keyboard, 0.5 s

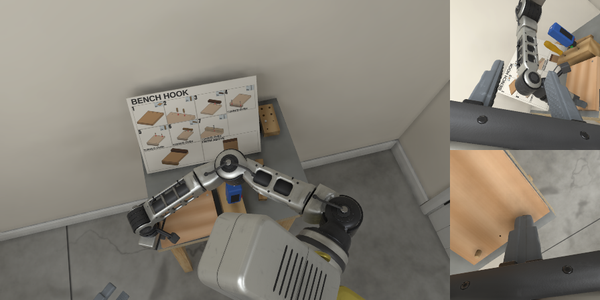R -206 1210 292, 12 99 3, -22 6 -97, 0. L -254 930 90, 58 0 81, 28 94 -20, 52. Base. Camera 1253, 0 90 44, 100 0 0

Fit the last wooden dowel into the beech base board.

R> d4 r51 w18 e2 j1 z15
